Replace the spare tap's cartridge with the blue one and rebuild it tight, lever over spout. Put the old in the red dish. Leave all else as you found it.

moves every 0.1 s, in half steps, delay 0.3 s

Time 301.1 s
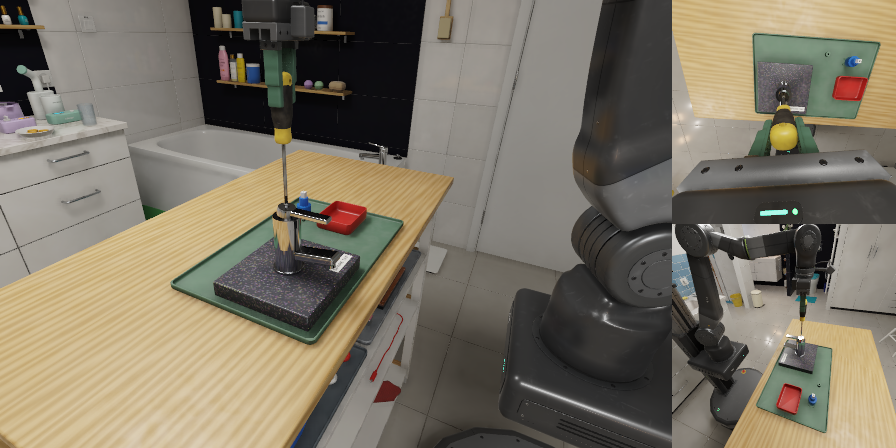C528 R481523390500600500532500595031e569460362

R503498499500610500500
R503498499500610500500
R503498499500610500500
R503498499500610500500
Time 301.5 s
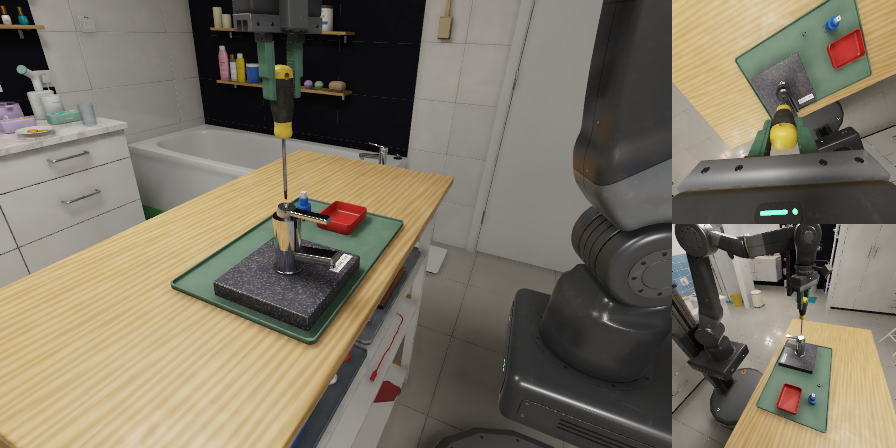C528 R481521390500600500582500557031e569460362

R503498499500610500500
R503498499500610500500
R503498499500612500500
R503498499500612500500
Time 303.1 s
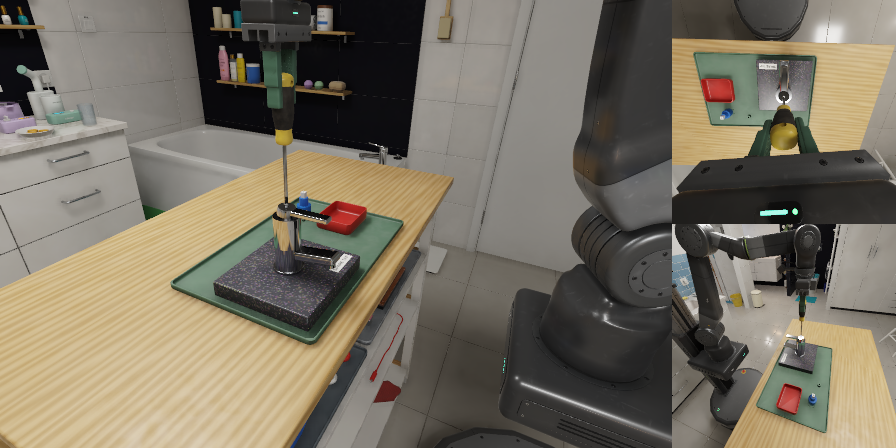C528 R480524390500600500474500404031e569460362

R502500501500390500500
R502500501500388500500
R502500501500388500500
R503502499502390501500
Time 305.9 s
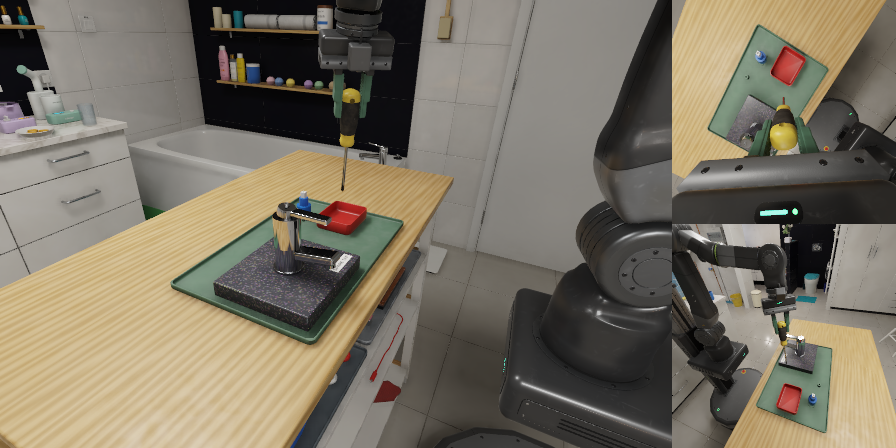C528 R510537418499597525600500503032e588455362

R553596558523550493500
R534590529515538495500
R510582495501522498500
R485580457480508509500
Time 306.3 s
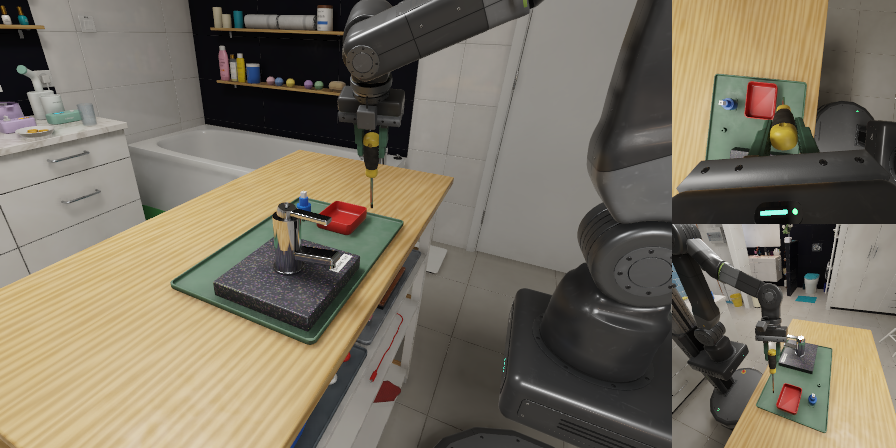C528 R522558432515591539593500463032e579457367

R468586430459502519508
R467600432452500524500
R470600443456500522500
R477590457466500516500
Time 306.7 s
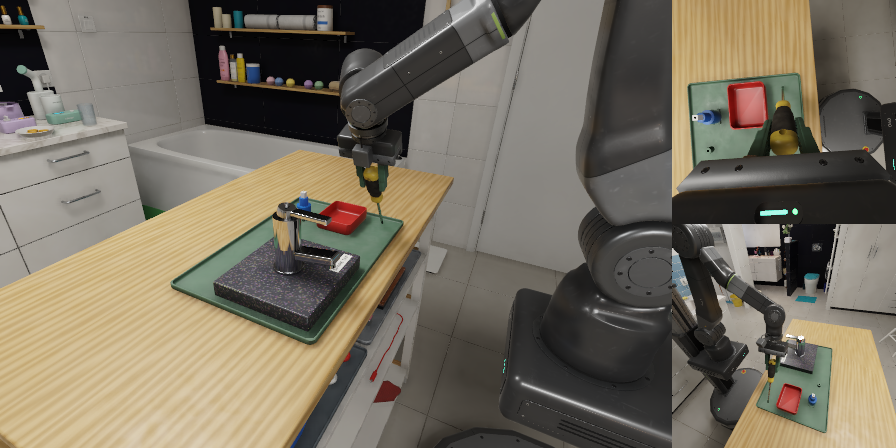C528 R519576424513595527589501454032e570460370

R485580471478500512500
R491558480489498507500
R496538488493498503518
R499518494497500501500
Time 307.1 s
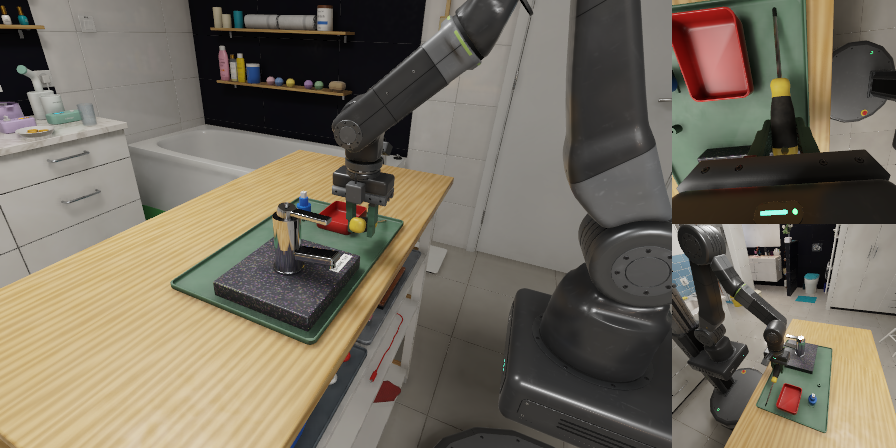C528 R515593416502600504589500454032e562464375

hold
hold
hold
hold
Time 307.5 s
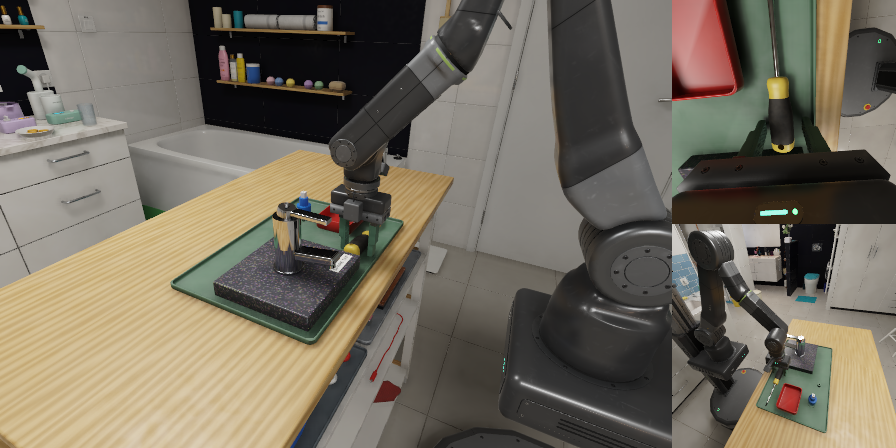C528 R514601414500600500589500454050e555468378

hold
hold
R501500498
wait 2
R501498498
hold
R501496498
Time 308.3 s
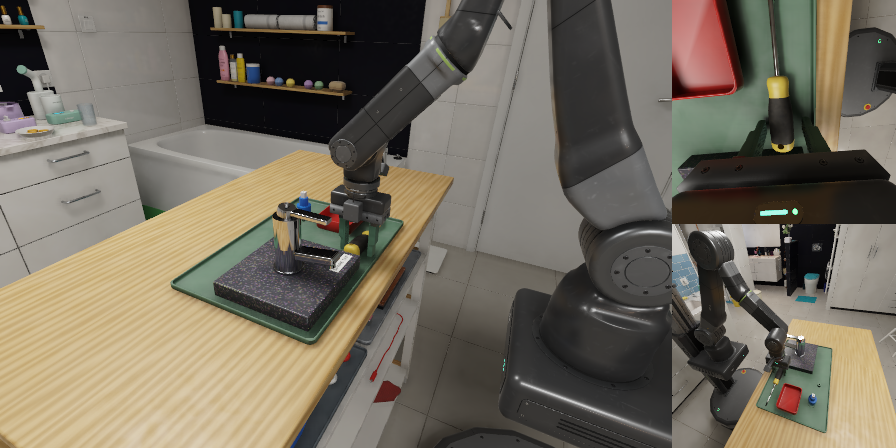C528 R513601414500600500589500454050e555468378

R501480498
R503458499
R503424499
R500394500
R499378497500498500500
R497376493500490500497
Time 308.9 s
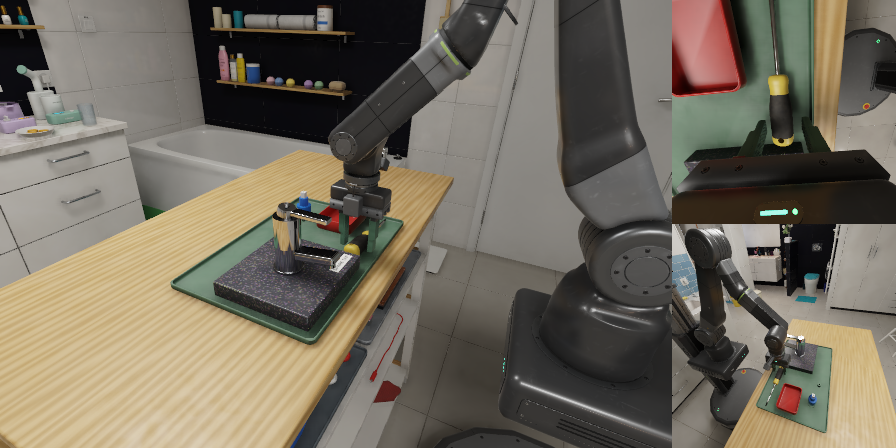C528 R513596414500600500589500454050e558466376

R482386479503466499500
R464404463506438499500
R448440448508410498497
R438472437510394499500
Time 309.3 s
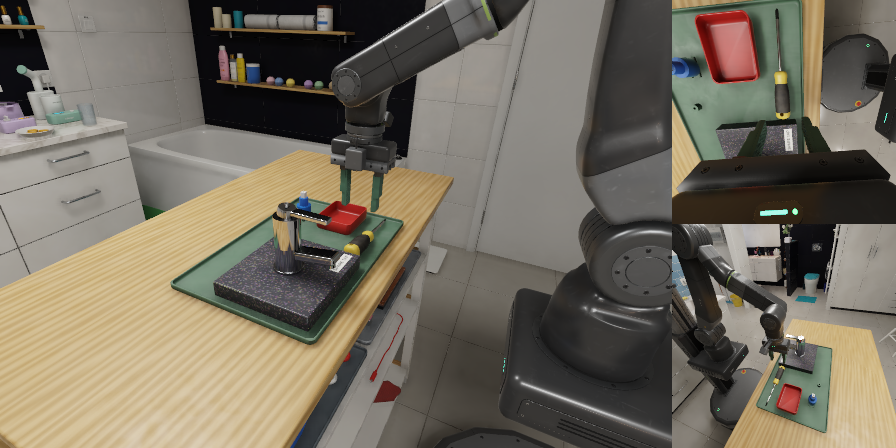C528 R513569413500600500591500460048e577458368

R434492432511388502497
R433498434508388505500
R441500439507398507497
R451498447506414506500
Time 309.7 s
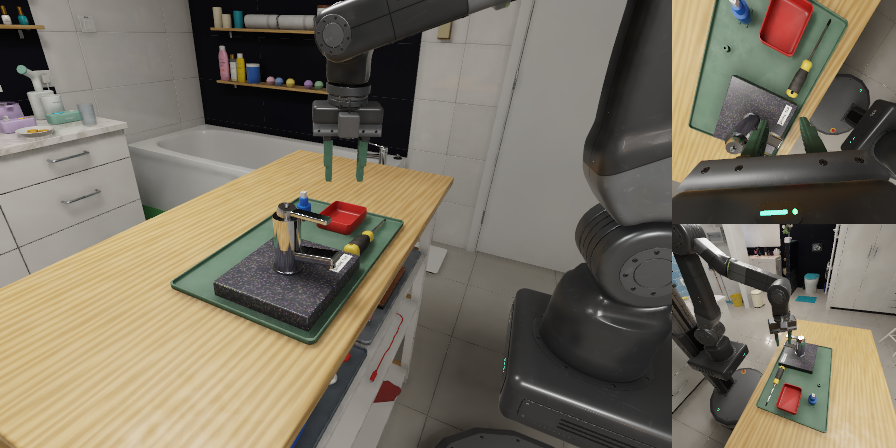C528 R503558403499600506599500517044e578457364

R464496463504440505500
R479498477501462503500
R492500490499482502500
hold
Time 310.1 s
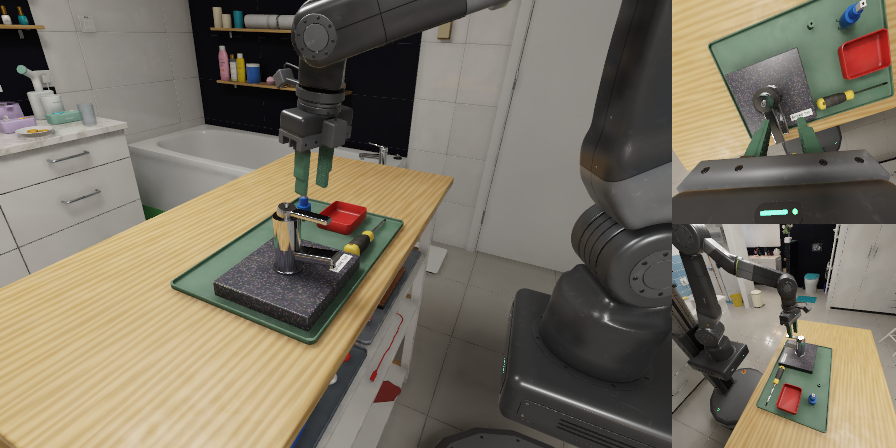C528 R490557390490599508560500580038e575458360

hold
hold
hold
hold
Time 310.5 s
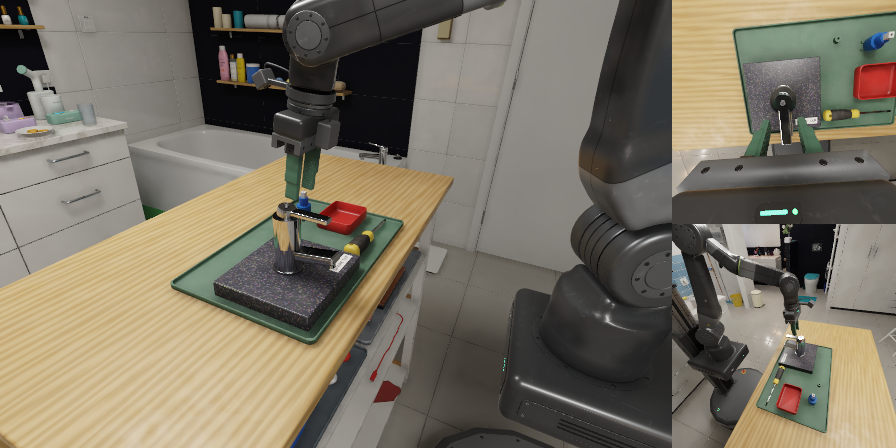C528 R487557387488599506545500589038e574458360

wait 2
R502510501
R502522501
R503536499
R503540499
R503534499
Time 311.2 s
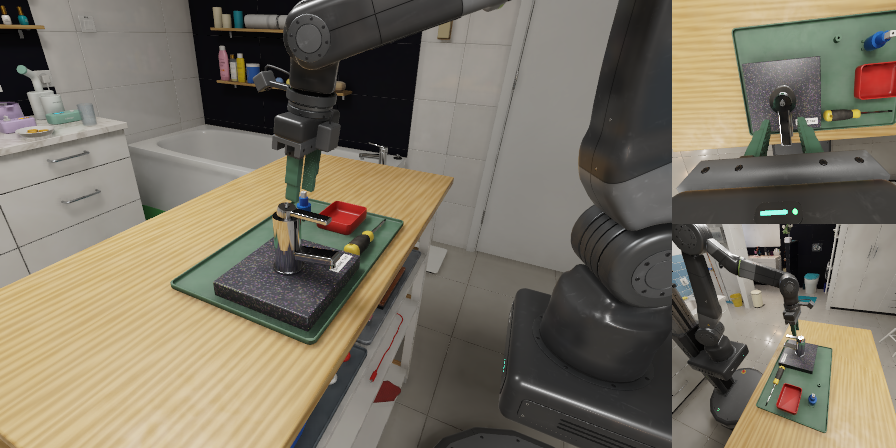C528 R487559387488599506546500589038e573458360

R502522501
hold
R503502499
R503498499502500501462
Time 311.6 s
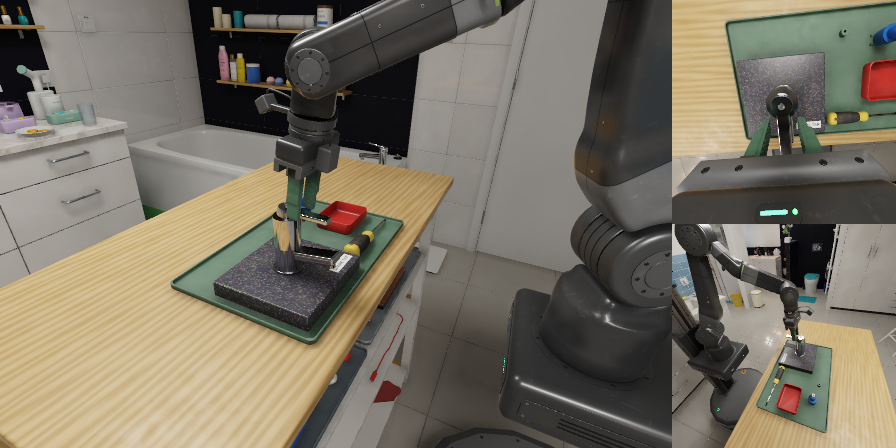C528 R487567387488599506546500589038e569460360

R503498499
hold
hold
hold
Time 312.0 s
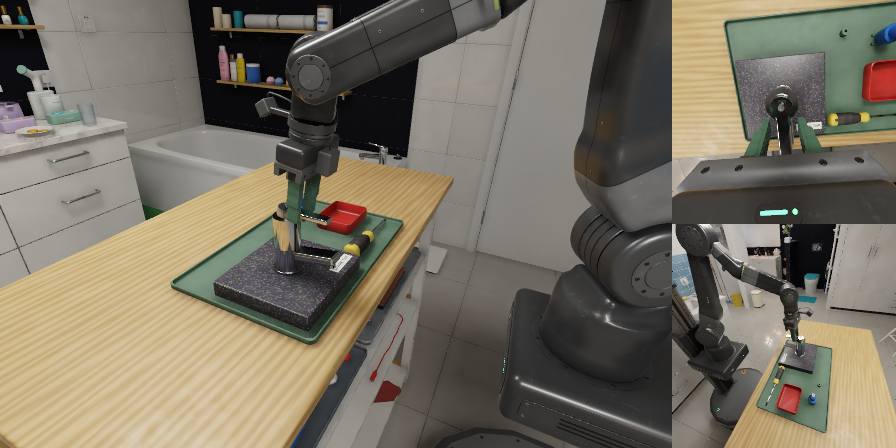C528 R487567387487599507546500589038e569460360

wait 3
R502482501
R501464503500502500500
R490456512499516502500
R476460527499536502500
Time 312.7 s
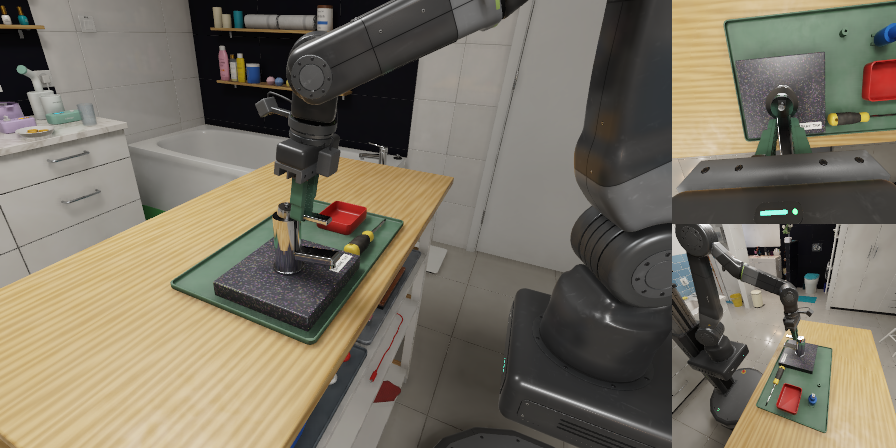C528 R487567387487599507546500589019e569460360

R456474548502566501500
R438490565503592502500
R430500574503606502500
R427506577503612502500
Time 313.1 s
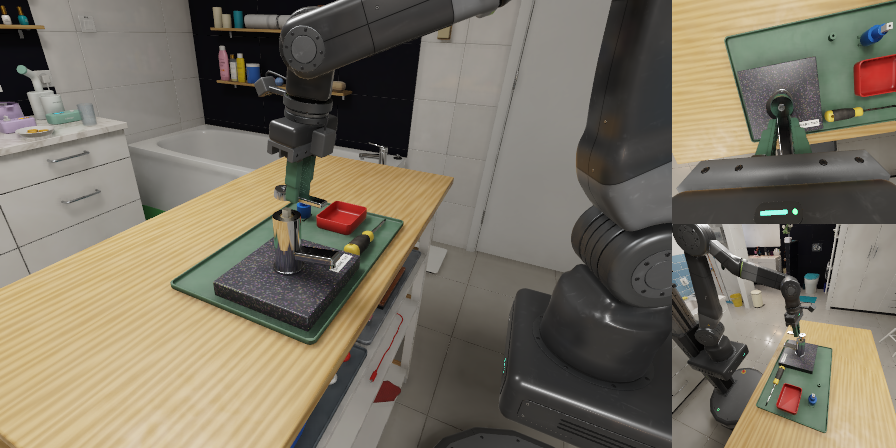C528 R483558391488599509562500578019e567460361

R430524577504612500500
R434546570504604500500
R451576554504582500500
R468602536503558502500
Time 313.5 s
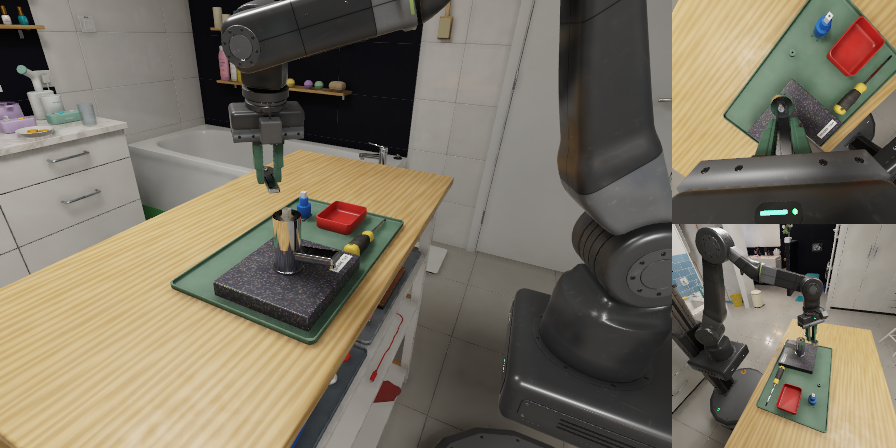C528 R470559405497599516598500521019e552467365

R484614518502532501500
R496614507
R502600501500502500500
R503580499
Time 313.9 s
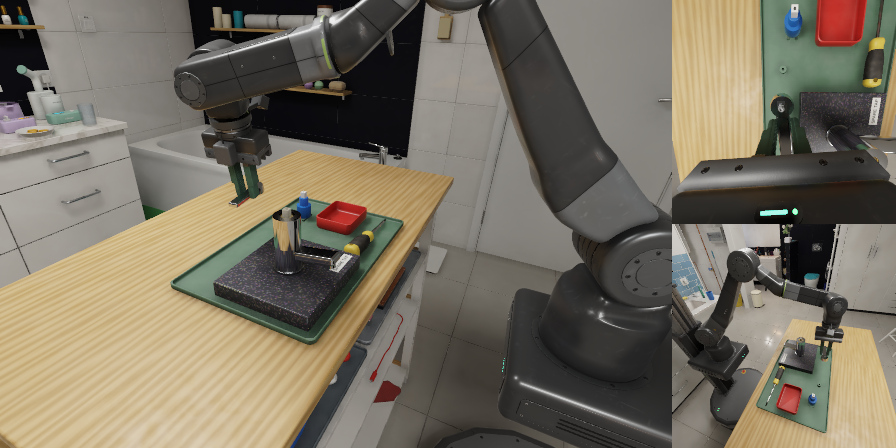C528 R457578418509598517590500457019e529485374

R501554498
R503532499501500503520
R503512499
R503502499500500500500
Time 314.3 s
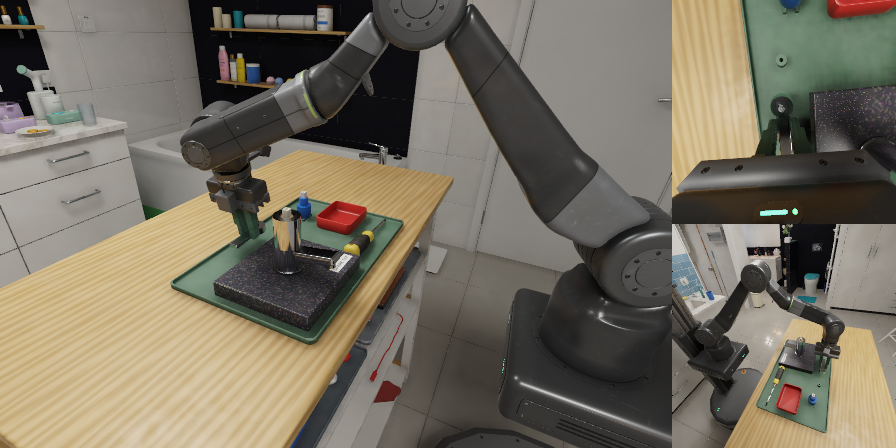C528 R457598418510598517589499454019e523492375

hold
hold
hold
hold
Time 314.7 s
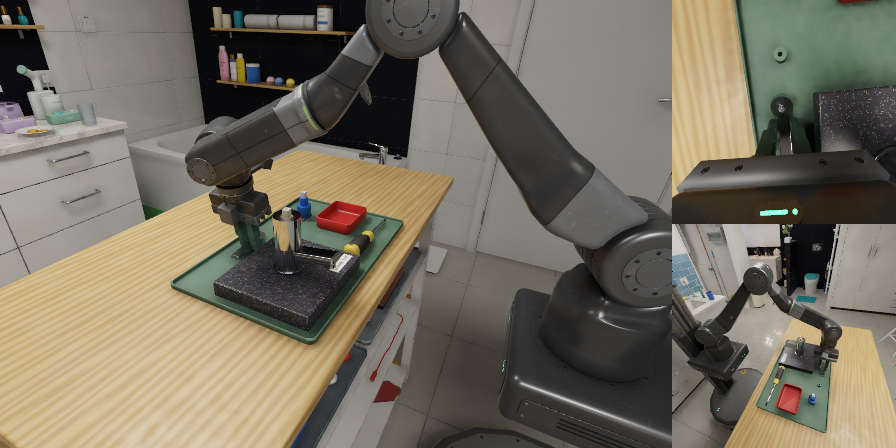C528 R457601418509598517589500454025e522493375

hold
R503480499
R503456499
R502420501
R500390500
R503374499500502500500
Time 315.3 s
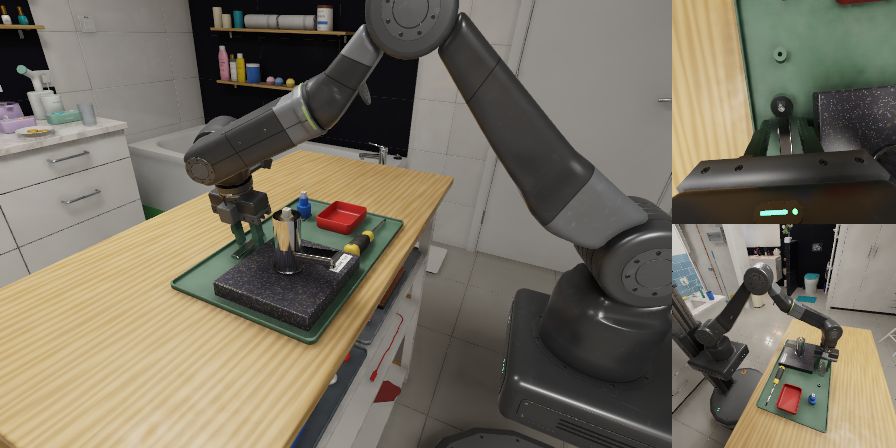C528 R457600418509598517589500454039e523492375

R506376494500510500529
R513394487497536501500
R522416476496562502500
R530450467495588504500
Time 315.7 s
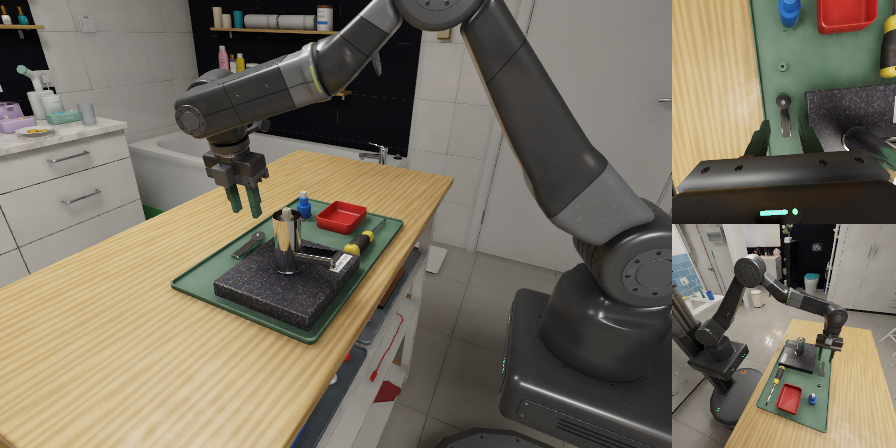C528 R457575418509598517588500453039e532483373

R536478459496606507500
R536494459496614507500
R536498459497616508500
R536500459499616509500
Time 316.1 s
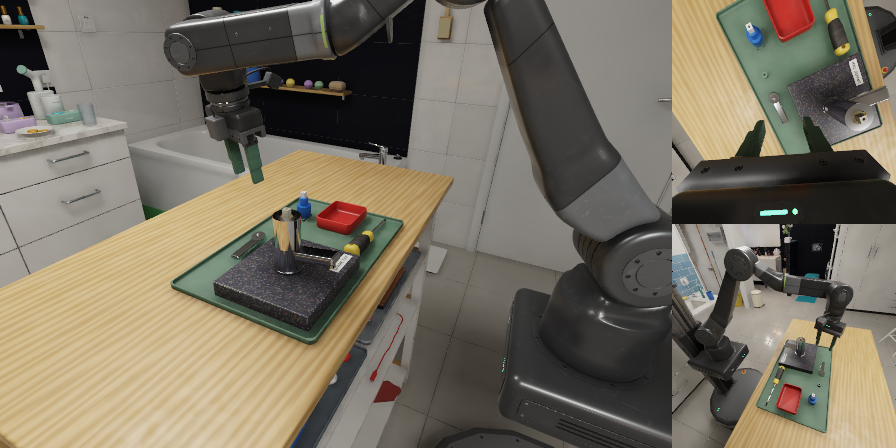C528 R462560412513599509553500415068e538478372

R534498458502616508500
R535498460503616507500
R534498462503616507500
R532498464506614506500
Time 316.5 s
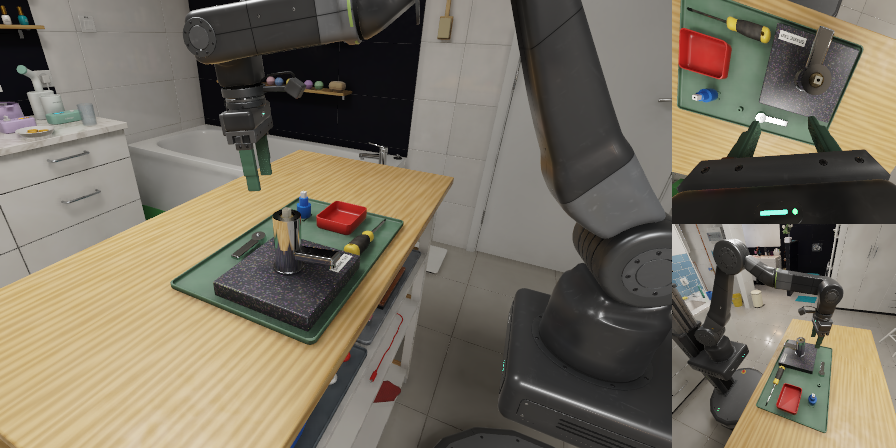C528 R469560403509600498470500405068e547471369

R531498465507612504500
R529498469506598502500
R524500477504578500500
R516508486503550499500
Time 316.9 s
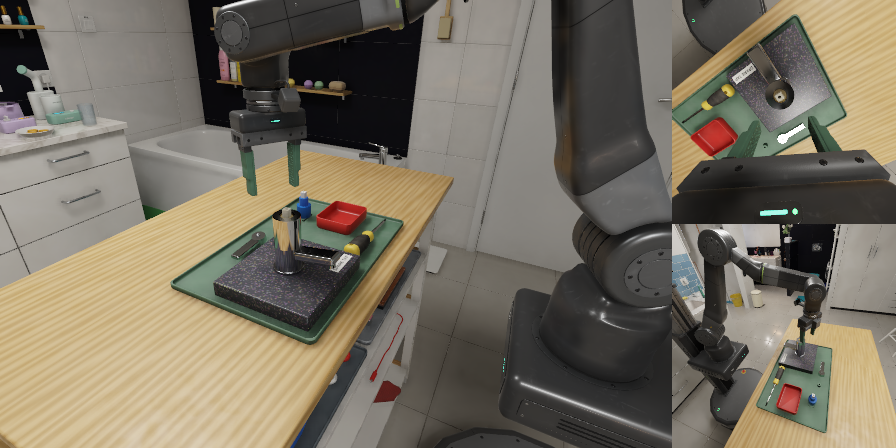C528 R475560396502600497413500451068e554466366

R510512492500526500500
R507508497500510500500
hold
hold
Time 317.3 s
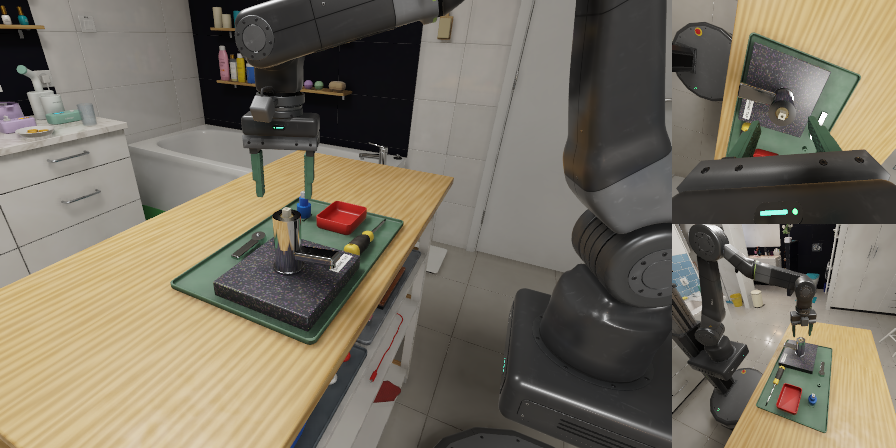C528 R480561390500600500400500508068e560464363

hold
R501510498
R501522498
R503534499
R502540501
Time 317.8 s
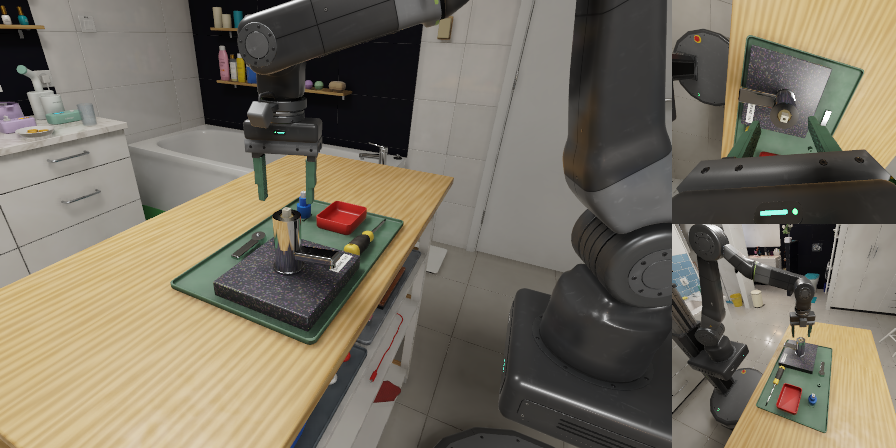C528 R481562390500600500401500512068e560463363

R502534501
R503520499
R503508499
hold
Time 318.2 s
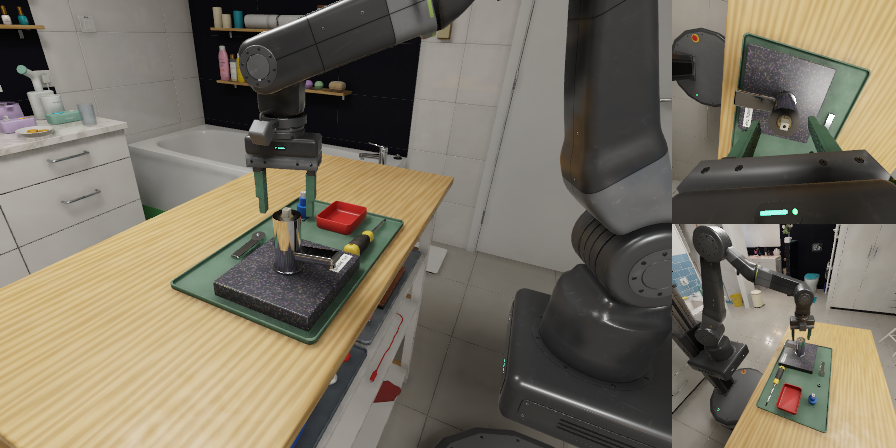C528 R481569390500600500401500512068e557465363

hold
R503498499500500500460
R503498499500500500460
R503498499500500500460
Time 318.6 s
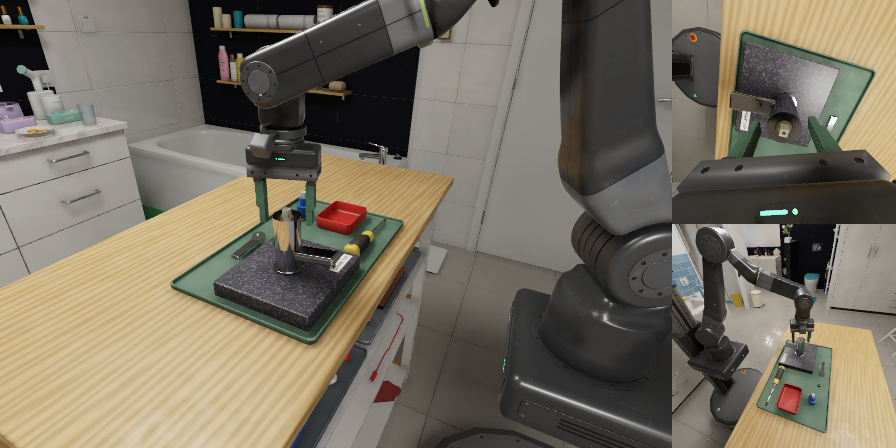C528 R481572390500600500401500512068e555466363

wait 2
R502498501499500502460
R503498499499500502490
R503498499502500501490
R503498499502500501490
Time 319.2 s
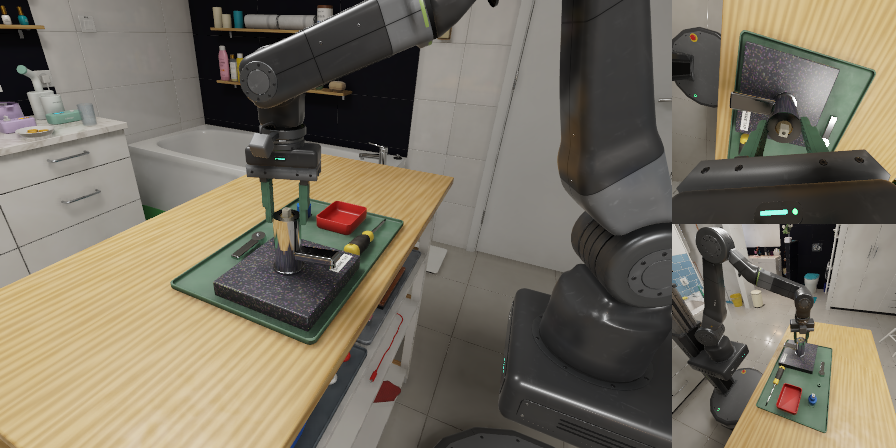C528 R481572390500600500401500512047e555466363

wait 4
R502488501
R502478501
R503462499
R503456502
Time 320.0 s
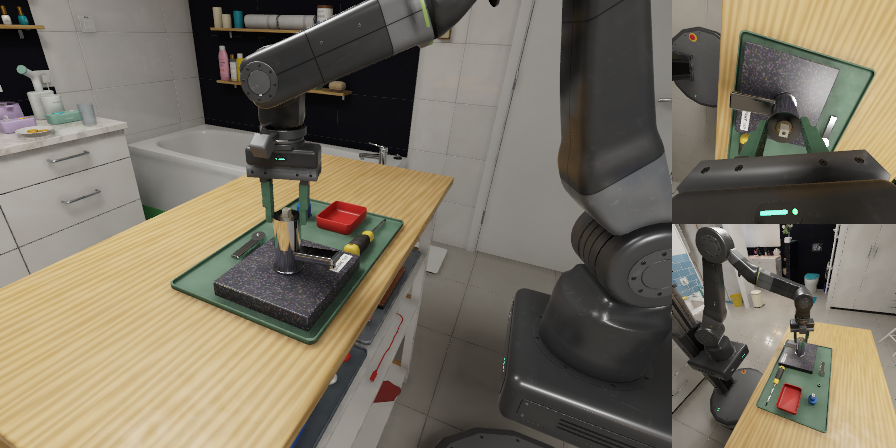C528 R481572390500600500401500512047e556465363

R506452516500504500500
R511452535500510500500
R522468571500520500500
R530492602500528500500
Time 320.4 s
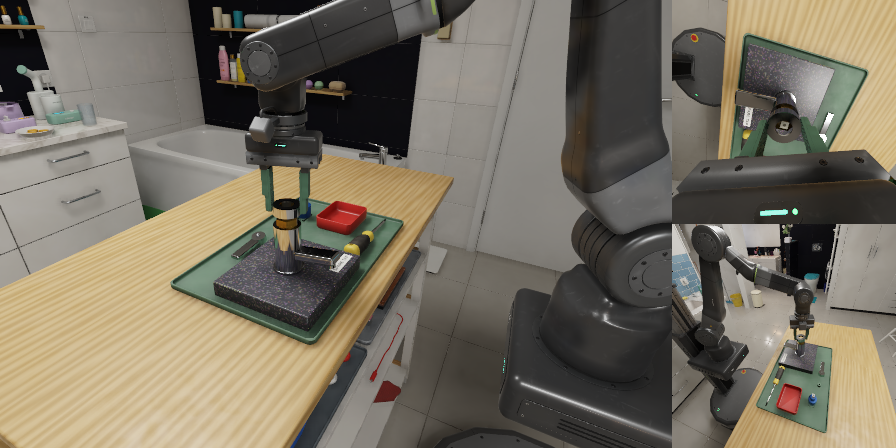C528 R481565390500600500401500512047e559464363

R535518617500532500500
R534540614500530500500
R529570592500524500500
R521596568501518498500
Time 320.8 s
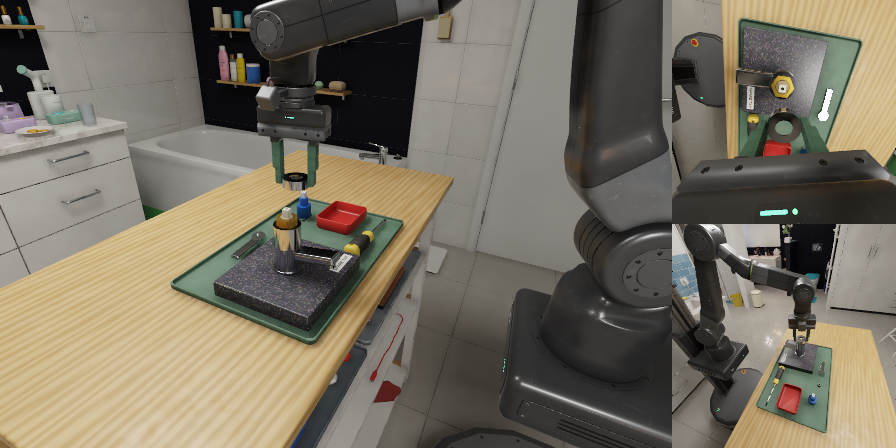C528 R485559404500600500403500526047e561463368

R513616539503512499500
R506620516
R503606502
R502584497
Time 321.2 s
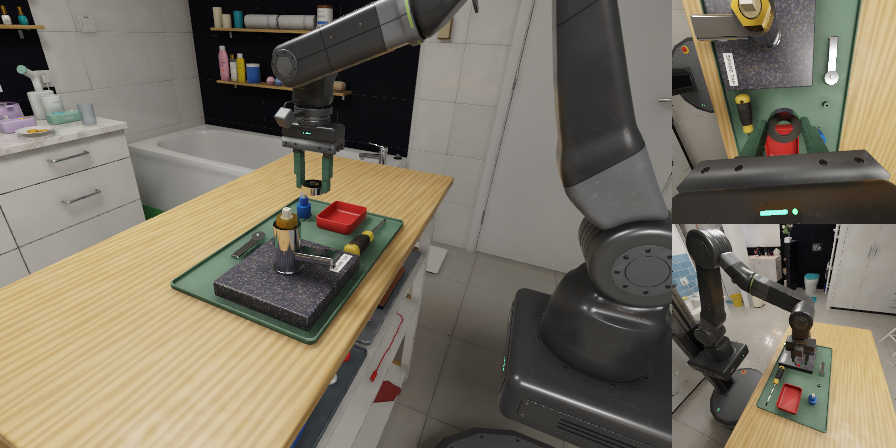C528 R490573425500600499410501543047e555468378

R502558497
R501536498500500500522
R501516498
hold
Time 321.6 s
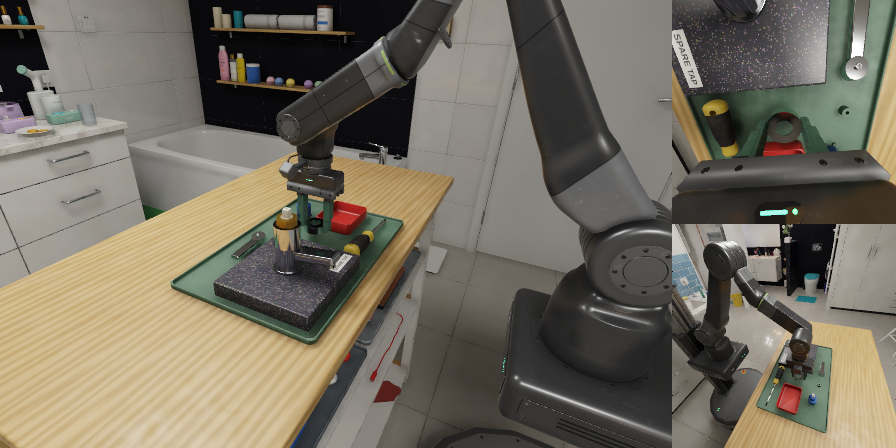C528 R491597427500600500411500545047e545475384

hold
hold
hold
hold
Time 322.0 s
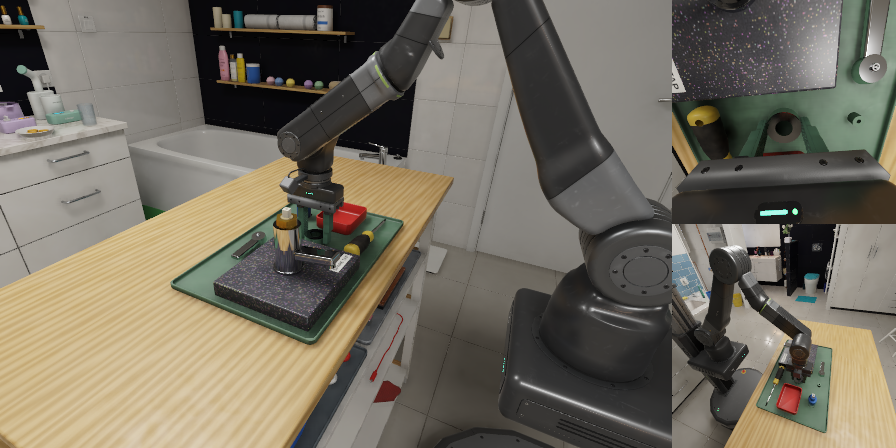C528 R491602427500600500411500545064e542478385

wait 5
R501478498
R501454498
R500418500
R500390500
R500374496500502500500
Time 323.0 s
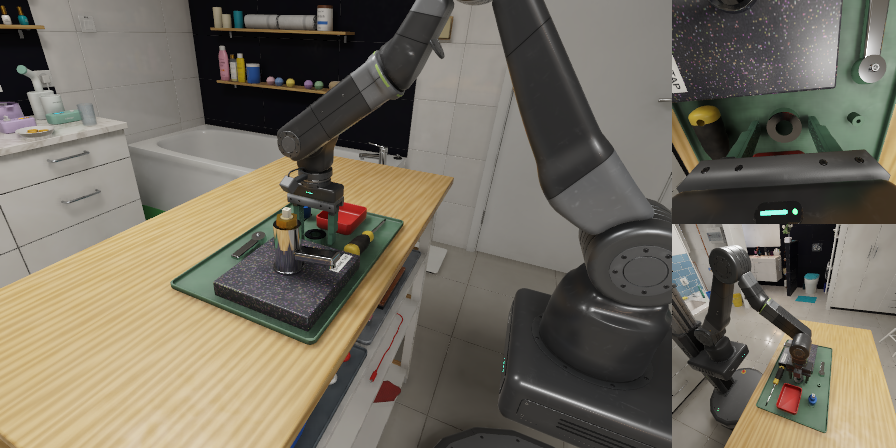C528 R491600427500600500411500545069e543477385

R498374485500506500479
R488392455500518500500
R481418422500532500500
R473454393500542500500
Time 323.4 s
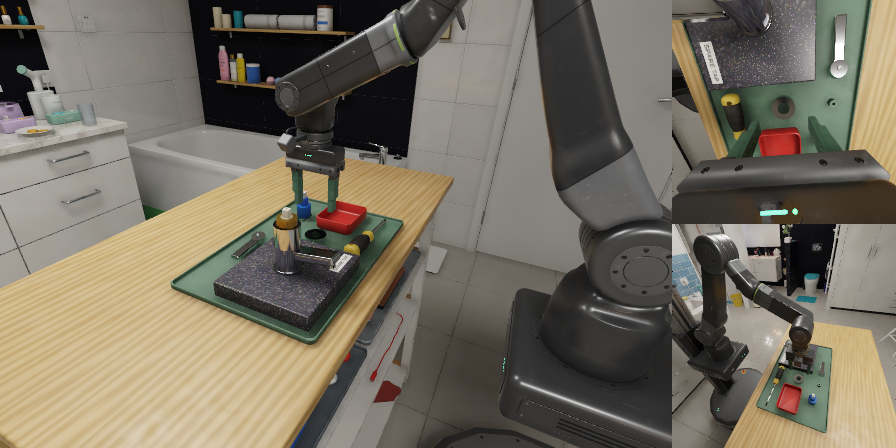C528 R491575426500600500411500546069e556467378

R468480383500548500500
R469496388498546499500
R476500404497538501500
R486508437499526502500
